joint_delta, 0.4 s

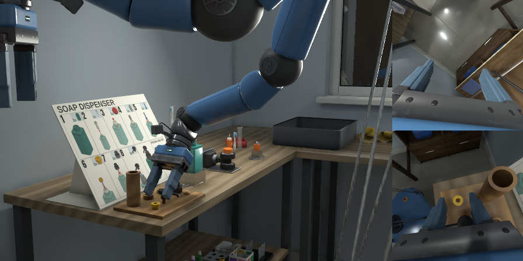R joints 43 15 55 41 -81 69, 461 -376 52, 36 55 -75, 84 -55 0, 47. L joints -12 40 75 0 -115 12, 632 94 333, 0 0 -100, 0 100 0, 94. Torso joints 845. Base. Camera 383 767 386, -2 -99 -15, -100 2 0

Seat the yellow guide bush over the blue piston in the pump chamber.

R480511453510542490491 B500500500
